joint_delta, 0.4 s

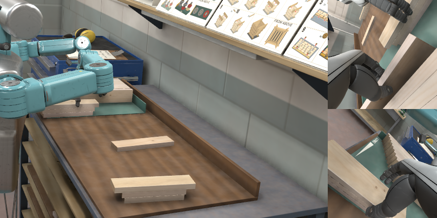R joints 110 -12 -92 74 100 -52 -4, 419 232 75, 0 0 -100, 1 100 0, 69, tips 15 5 124, 21 89 126, 4 89 126. L joints 88 68 -66 90 113 -69 -78, 561 337 70, 35 0 -94, -2 100 0, 12, tips 15 -30 124, 21 -57 125, 4 -58 125. Torso joints 203. Base. Camera -123 -1660 696, 42 85 -31, 90 -42 10

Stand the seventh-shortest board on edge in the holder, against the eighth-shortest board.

R504498484497510515495500t500499500i500500500m500500500 L492488499479497511485488t501483495i499510497m500505498 B500500500
